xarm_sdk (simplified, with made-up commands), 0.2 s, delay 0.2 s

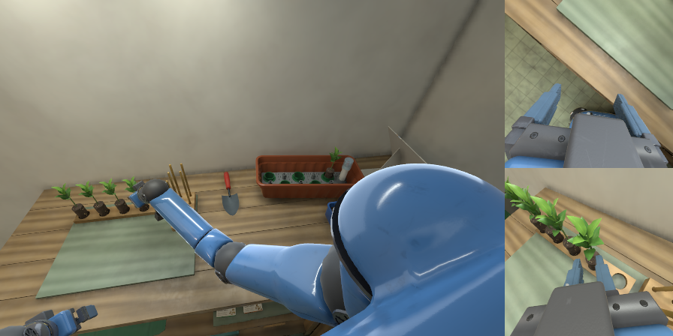R 784 -48 145, 74 20 -64, 26 -97 -1, 25. L 469 221 147, 42 0 -91, 0 -100 0, 94. Base. Camera 95 -52 792, 57 -46 -68, -62 -78 0
right.set_servo_cartesian([783.5, -48.4, 144.5, -179.5, -50.2, 14.7])
right.set_gripper_position(225)
left.set_servo_cartesian([469.0, 221.2, 147.4, 179.9, -25.1, -0.1])
left.set_gripper_position(850)
base.move(0.0, 0.0, 0.0)

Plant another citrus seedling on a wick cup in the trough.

right.set_servo_cartesian([791.8, -47.8, 136.7, -180.0, -49.8, 13.1])
left.set_servo_cartesian([468.9, 221.1, 147.6, 179.9, -25.1, -0.1])
base.move(0.1, 0.0, 0.0)
